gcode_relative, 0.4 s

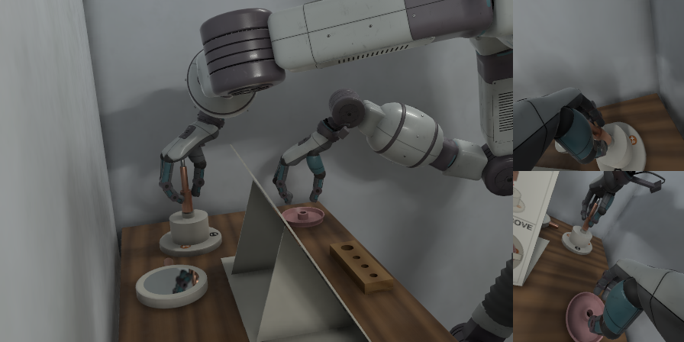R 472 -260 69, 1 0 -100, 100 -7 1, 44, tips 21 26 153, 34 90 155, 9 90 154. L 732 -114 133, -1 -2 -100, -73 -68 2, 27, tips 21 -35 153, 34 -82 155, 9 -82 154. Base. Camera 386 1074 551, 14 -95 -29, -99 -13 -6

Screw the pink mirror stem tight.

T1 G91 G1 X0.0 Y0.0 Z0.0 A0.0 B0.0 C0.0 S44.0
T2 G91 G1 X-0.6 Y-0.4 Z0.3 A0.1 B-0.1 C35.5 S27.7
T2 M100 (thumb) -0.3 1.2 0.0
T2 M100 (index) -1.0 0.3 0.0
